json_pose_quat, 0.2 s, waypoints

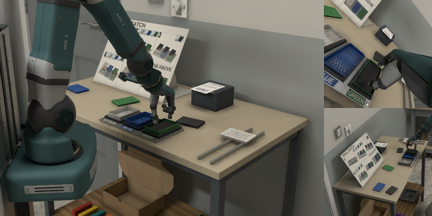R 353 295 53, -1 1 -100, 74 67 0, 32, tips 15 14 125, 15 80 125, 6 43 75. Base. Camera 249 -1015 581, 7 93 -35, 100 -8 0
{"arm": {"position": [0.353, 0.295, 0.053], "rotation": [0.005, -0.406, -0.914, -0.002], "gripper": 0.032, "thumb": [0.015, 0.014, 0.125], "index": [0.015, 0.080, 0.125], "middle": [0.006, 0.043, 0.075]}, "base": [0.000, 0.000, 0.000]}

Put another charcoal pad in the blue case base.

{"arm": {"position": [0.351, 0.298, 0.055], "rotation": [0.004, -0.402, -0.916, -0.004], "thumb": [0.015, 0.014, 0.124], "index": [0.015, 0.079, 0.125]}}
